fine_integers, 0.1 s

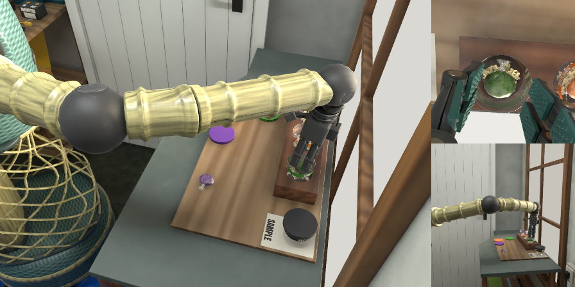R 778 -678 927, -6 8 -99, 79 61 1, 54. Camera 301 -1176 1631, 29 64 -71, 91 -41 1
77776,-67783,92730,-13438,-27412,-791,5417

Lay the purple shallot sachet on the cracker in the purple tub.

77777,-67772,92722,-13442,-27415,-788,5419
